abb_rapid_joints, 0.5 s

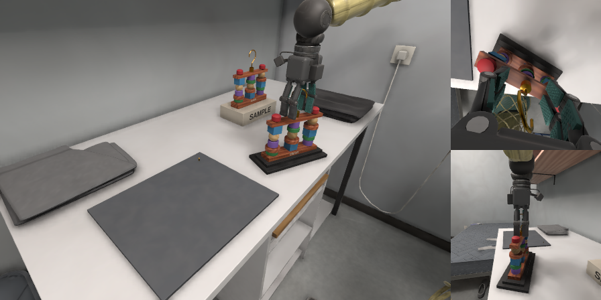R joints 121 58 55 124 -80 -75 81, 599 -265 947, -1 0 -100, -36 -93 0, 66. Torso joints 611. Camera 457 412 1204, 41 -75 -52, -87 -49 1
MoveAbsJ [121.4,58.4,55.1,124.4,-80.4,-75.3,80.9], vmax, fine, tool0;
g_MoveTo 66.0;
Set_torso [611.0];

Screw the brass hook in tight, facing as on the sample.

MoveAbsJ [119.3,59.2,57.8,124.3,-81.0,-76.9,21.1], vmax, fine, tool0;
g_MoveTo 65.5;
